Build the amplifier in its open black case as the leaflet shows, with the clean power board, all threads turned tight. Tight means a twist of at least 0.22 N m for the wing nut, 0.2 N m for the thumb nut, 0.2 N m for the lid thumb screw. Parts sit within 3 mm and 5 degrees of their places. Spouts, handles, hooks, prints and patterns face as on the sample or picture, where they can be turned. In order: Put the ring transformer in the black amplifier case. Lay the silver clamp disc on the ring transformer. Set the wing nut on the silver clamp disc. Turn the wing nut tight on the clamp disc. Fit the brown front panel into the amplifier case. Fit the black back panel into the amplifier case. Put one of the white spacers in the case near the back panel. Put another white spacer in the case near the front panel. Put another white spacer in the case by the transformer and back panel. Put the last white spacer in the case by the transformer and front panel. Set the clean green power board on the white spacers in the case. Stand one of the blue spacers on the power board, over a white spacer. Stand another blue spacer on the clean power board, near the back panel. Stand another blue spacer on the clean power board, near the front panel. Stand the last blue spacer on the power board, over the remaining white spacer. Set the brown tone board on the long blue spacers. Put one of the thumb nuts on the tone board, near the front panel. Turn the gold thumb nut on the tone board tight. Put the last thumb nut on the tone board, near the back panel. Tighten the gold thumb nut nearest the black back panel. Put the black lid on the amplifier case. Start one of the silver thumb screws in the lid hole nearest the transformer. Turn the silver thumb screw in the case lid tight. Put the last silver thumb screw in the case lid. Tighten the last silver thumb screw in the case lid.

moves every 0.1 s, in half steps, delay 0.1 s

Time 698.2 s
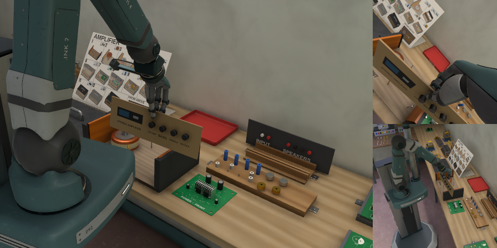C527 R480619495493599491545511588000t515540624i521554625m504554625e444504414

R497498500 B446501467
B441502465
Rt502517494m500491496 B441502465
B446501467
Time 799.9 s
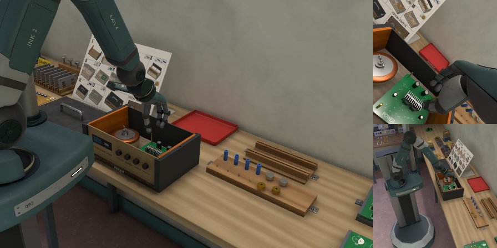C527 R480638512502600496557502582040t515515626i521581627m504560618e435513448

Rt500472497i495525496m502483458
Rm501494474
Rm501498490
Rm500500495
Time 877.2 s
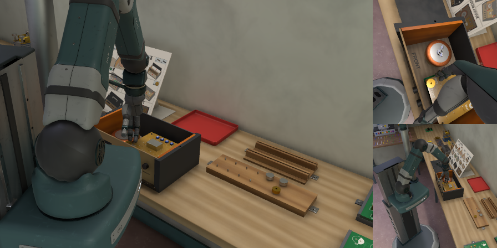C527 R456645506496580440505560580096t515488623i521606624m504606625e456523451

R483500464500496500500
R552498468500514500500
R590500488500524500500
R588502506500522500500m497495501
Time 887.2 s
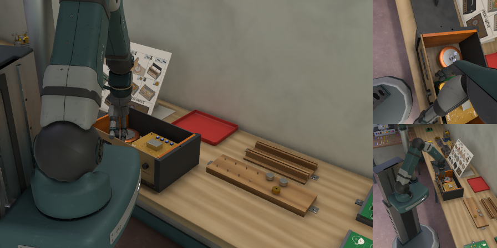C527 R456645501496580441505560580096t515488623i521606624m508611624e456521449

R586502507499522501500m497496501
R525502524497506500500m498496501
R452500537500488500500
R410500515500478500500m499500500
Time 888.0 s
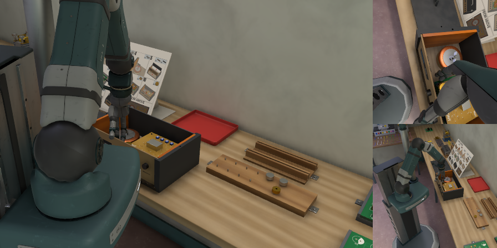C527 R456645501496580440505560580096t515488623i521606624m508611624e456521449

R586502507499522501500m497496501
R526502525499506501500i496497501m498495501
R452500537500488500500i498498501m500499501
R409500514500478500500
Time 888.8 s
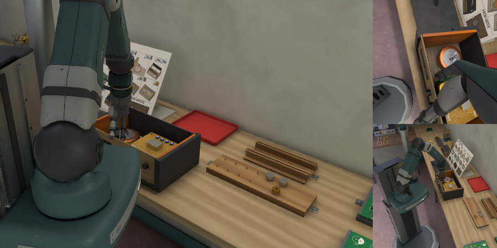C527 R456645501496580440505560580096t515488623i521604625m508611625e456521449

R586502507499522501500m497495501
R529502525499508501500i493500500m497494501
R463502537499490501500i497499500m499498500
R448500529500488500500m499500500
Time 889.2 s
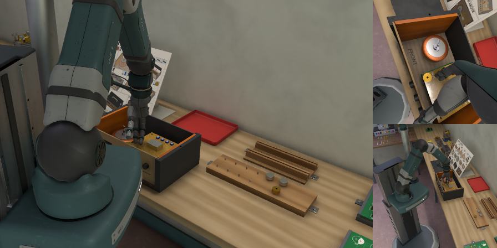C527 R462645506493580440509560579096t515488623i521605624m504606626e459523451

hold
R501498499500500500500
Ri501501500
R499500501
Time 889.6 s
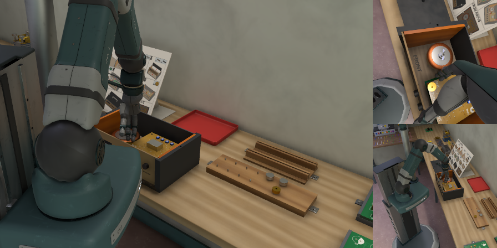C527 R459645507495580440507560579096t515488623i521606624m504606626e457524452

R499498501
R501484499
R500468497
R499450496
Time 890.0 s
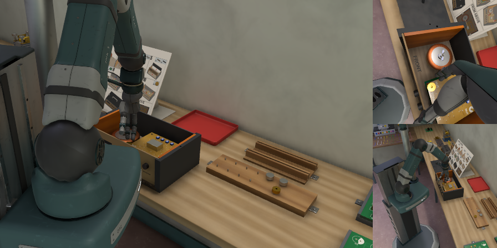C527 R459642507495580440507560580096t515488623i522606624m504606626e457522450

R499440496
R500450494
R500468497
R500484500
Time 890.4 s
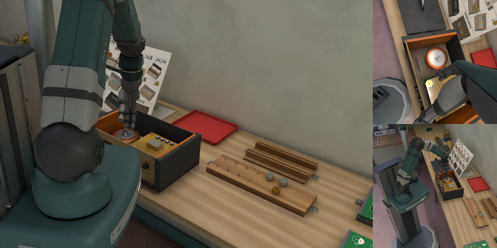C527 R459632506495580440507560580096t515488623i522606624m504606626e457518445

R500494500
hold
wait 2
Ri499500500m500493500
Ri497500500m500470495
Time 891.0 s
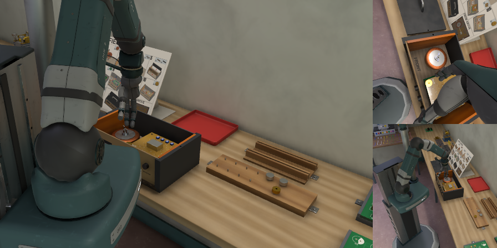C527 R459631506495580440507560579096t515488623i521606624m504605626e457518444

Ri495500500m501446475
Ri495500500m502447458
Rm502467455
hold
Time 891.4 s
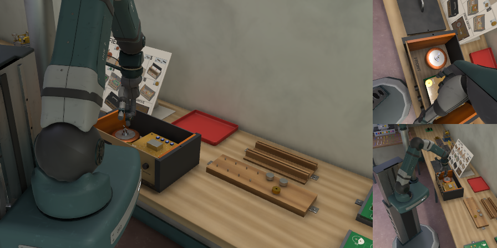C527 R459631506495580440507560579073t515488623i516605624m506546587e457518444

hold
R500500500m500500496
Rt500505501i499493501
R500504500507496499500t500511501i499487501
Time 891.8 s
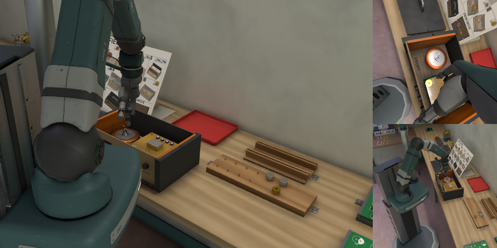C527 R459631506495580440507560579070t515489623i516602625m506544575e457518444

R500508503517492498500t500513501i500488501
R500510503527486497500t500513500i500493499
R500514503534482496500t500512500i500493499
R500518503540480493500t500513500i500490500
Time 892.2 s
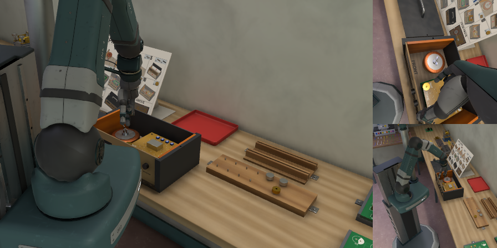C527 R459634507502589455501545589047t515505624i515589626m506544574e456515440

R500520503541480492500t500513500i500489500
R500520503540482490500t500511500i500489500
R500518503536484491500t500510500i500488500
R500514500529488493500t500509500i500494500
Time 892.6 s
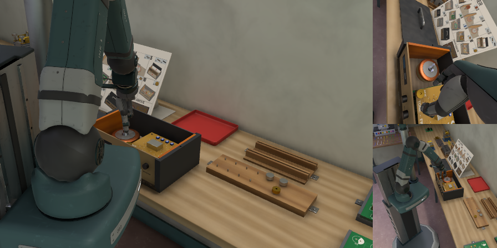C527 R459638509512598483490518598027t515518624i515575626m506544574e455512436

R500508500517492495500t500503500i500494500
R500504500509496497500t500502500
Rt500502499i500494499
Rt501514497i502484496m500500498
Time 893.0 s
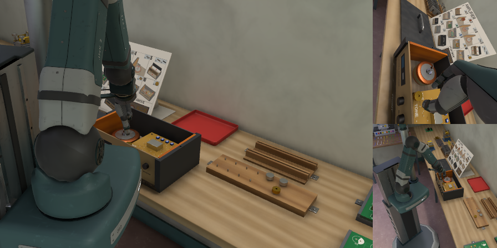C527 R459640510515598492486510599019t515523624i515570626m506544574e455512435

Rt500504499i500494499m500500499
R500502500t500498501i500502501m500500501
R500518500t500494502i499509502m500500501
R500534500t500496501m500500501
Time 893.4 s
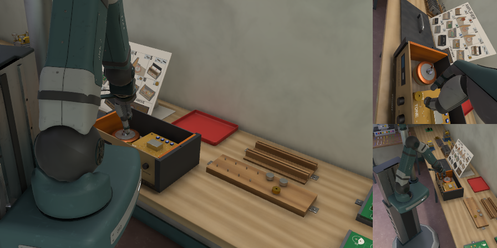C527 R459641510515598492486510599014t515526624i516566625m506544574e455513437

R500546500
R500550503
R500544500
R500536500
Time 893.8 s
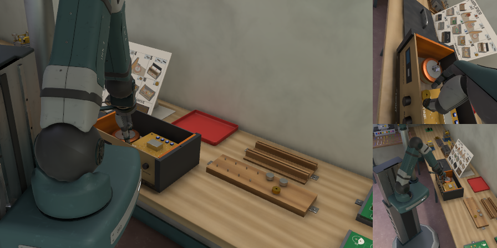C527 R460651510515598492486511599017t515525624i516569625m506544574e456518445

R499520499
hold
hold
R501500499
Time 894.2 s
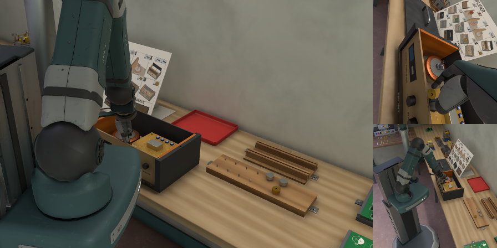C527 R459653510515598492486510599017t515525624i516569625m506544574e456519447

hold
hold
Rt500505500i500495500
hold
Rt500505500i500495500
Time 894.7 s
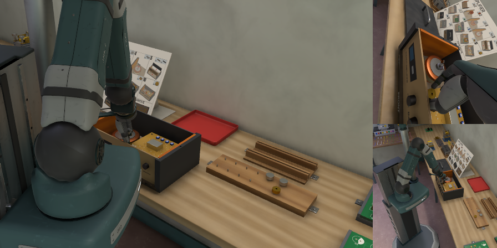C527 R460654510515598492487511599013t515527624i516566626m506544574e456520447

Rt500499500i500495500
Ri500497500
Rt500506498i500494498m500500499
Rt501514497i501490497m500500497
Rt501511498i501493498
Rt500508498i501495498m500500497
Ri501494498m500500497
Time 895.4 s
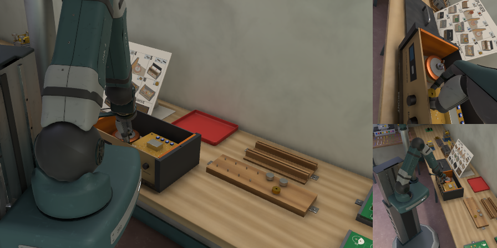C527 R460654510515598492487510599010t516528624i515563625m506544571e456520447

Rm500500497
Rm500500497
hold
Rm500500497
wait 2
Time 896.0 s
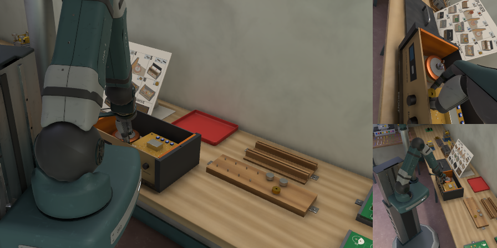C527 R460654510515598492487510599011t516528624i515563625m506544566e456520447

Rm500500497
hold
hold
hold
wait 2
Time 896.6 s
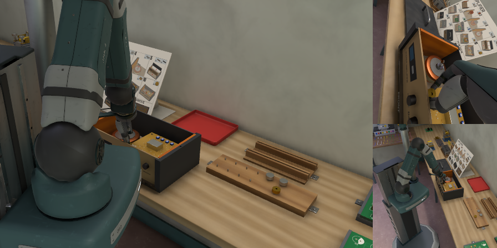C527 R460654510515598492487510599011t516528624i516563625m506544564e456520447

hold
Rt501508498i502492498m500500501
Rt500496500i500504500m500500502
Rt498495500i501505500m500500503
Rt493497500i506503500m500500503
Rt487502500i512499500m500500503
Rt485506500i514494500
Rt490508500i510493500m500500502
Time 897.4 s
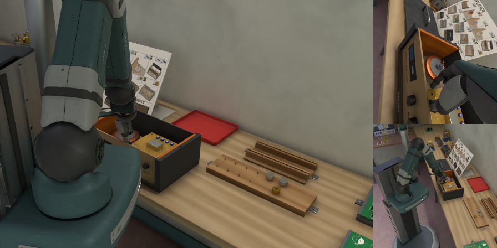C527 R460654510515598492487510599015t507525624i524566625m506544567e456520447

Rt499510500i502490499
Rt508514499i494486497
Rt512516497i491484494m500500501
Rt514511499i493489496
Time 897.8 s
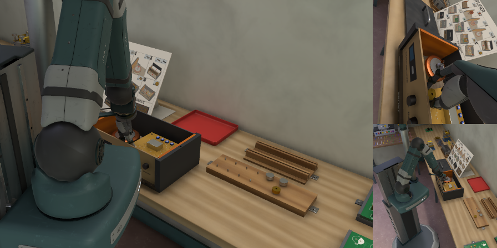C527 R460654510515598492487510599002t502533625i529556625m506544569e456519447

Rt513511498
Rt514511497m500500501
Rt514512496i494489494
R500500500t515513496
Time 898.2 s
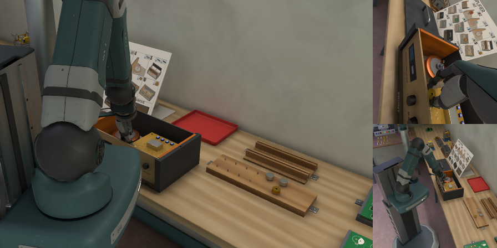C527 R459654510515598492486510599004t504532624i526557625m506544570e456520447

Rt515514495i494488494
Rt515515495i495488495
Rt515516495
Rt515517495
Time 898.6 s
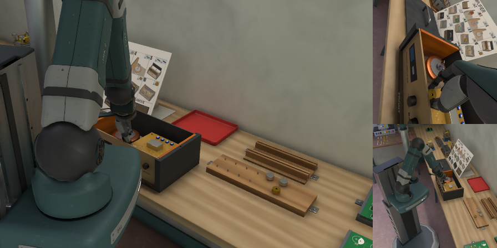C527 R459654510515598492486510598007t505529624i519559624m506544570e456520447

Rt510498501i497505501
Rt509496501i497508501
Rt508495500i498508500
Rt500498500i503505500
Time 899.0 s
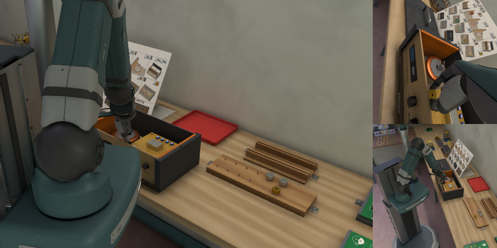C527 R459654510515598492486510598014t513525625i516564625m506544570e456520447

Rt491501500i510500500
Rt486505500i514495500
Rt487508500i513493500
Rt494509499i505491499
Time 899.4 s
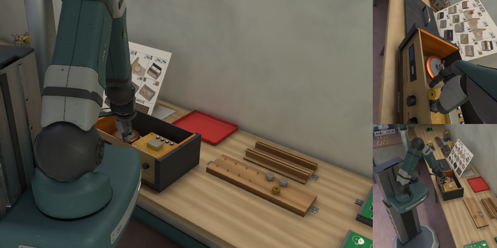C527 R459654510515598492486510599013t504526625i527564625m506544570e456520447

Rt505513499i497488498
Rt512516498i492484495
Rt515511499i493488496
hold
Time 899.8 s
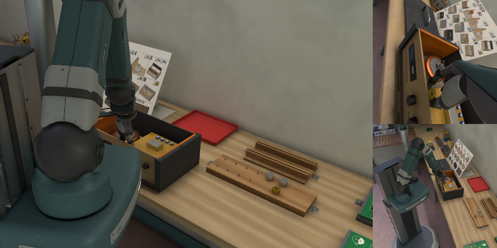C527 R460654510515598492487510599002t502533625i529555624m506544570e456520447

Rt513511498i493490496
Rt513512497i493490495
Rt513513496
Rt514515495i494489494
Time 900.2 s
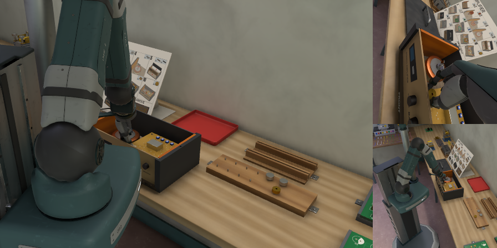C527 R459654510515598492486510599005t505530625i525557625m506544570e456520447

Rt514516495
Rt514516495i495488495
Rt514517494
Rt510499500i496504501
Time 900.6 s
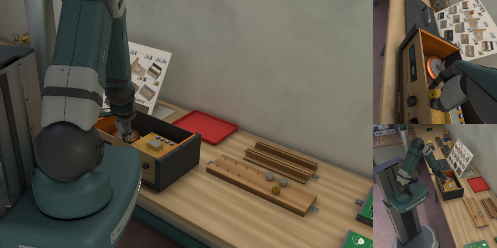C527 R459654510515599492486510599008t506529624i518559624m506544570e456520447

Rt509497500i498507501
Rt508496500i499508500
Rt502498500i502505500
Rt493500500i507502500
